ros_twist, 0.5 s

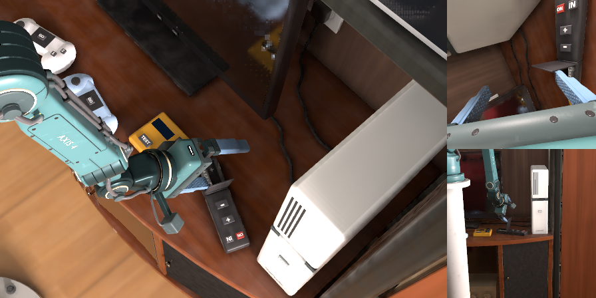R 584 -187 136, 78 -26 -57, -54 18 -82, 110. Camera 297 -433 1008, 32 28 -91, 74 -67 6

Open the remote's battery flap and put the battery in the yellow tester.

twist: {linear: {x: -0.006, y: -0.015, z: -0.003}, angular: {x: 0.00, y: 0.00, z: 0.00}}
gripper: {position: 0.110}
